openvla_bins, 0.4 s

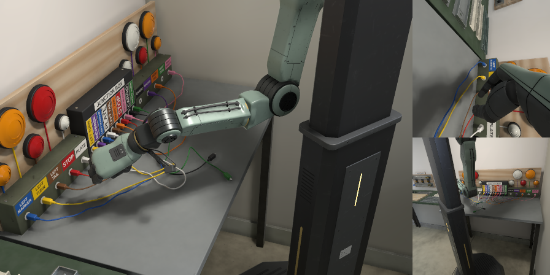R -276 108 1302, -34 37 87, -84 30 -46, 11, tips 20 35 149, 21 77 150, 7 53 90, -13 49 79. Base. Camera 880, -1 -84 -54

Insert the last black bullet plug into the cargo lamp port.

172 105 164 129 176 160 23 128 128 128 128 128 128 128 128 128 128 128 128 128 128 128
